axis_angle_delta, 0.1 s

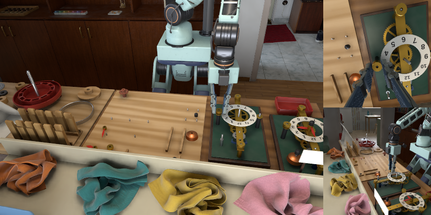R 491 219 104, 0 0 -100, -9 100 0, 24. Base. Camera 1243 196 681, -77 -20 -61, -21 98 -6

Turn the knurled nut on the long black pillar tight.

position: 0.0 0.0 0.0; gripper: 3.4
base: 0.0 0.0 0.0
